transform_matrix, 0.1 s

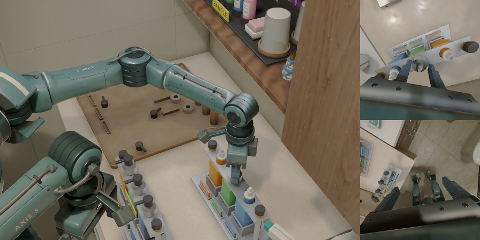R 416 -9 353, 0 0 -100, 0 -100 0, 110. L 549 407 149, 0 0 -100, -24 97 0, 43. Base. Camera 750 -380 1063, -30 67 -67, 92 39 -2
right matrix: 1.000 0.000 0.000 0.416 0.000 -1.000 0.001 -0.009 0.000 -0.001 -1.000 0.353; gripper: 0.110
left matrix: -0.971 -0.238 -0.004 0.549 -0.238 0.971 -0.002 0.407 0.005 -0.001 -1.000 0.149; gripper: 0.043
base: 0.000 0.000 0.000

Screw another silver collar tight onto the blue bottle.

left matrix: -0.962 -0.272 0.003 0.557 -0.272 0.962 0.001 0.429 -0.004 0.000 -1.000 0.169
